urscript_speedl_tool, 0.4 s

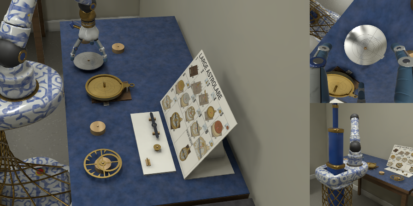R -220 1184 1628, 1 100 -1, 87 0 49, 142, tips 0 -84 146, 72 42 145, -73 42 146. Base. Camera 1266, 4 67 74, 100 -6 0

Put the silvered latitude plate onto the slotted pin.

speedl(in_tool([0.035, 0.004, 0.045, -0.01, -0.01, -0.05]), a=5)
rq_move(0)
set_thumb([0.000, 0.000, 0.000])
set_index([0.000, 0.000, 0.000])
set_middle([0.000, 0.000, 0.000])
set_base([0.000, 0.000, 0.000])
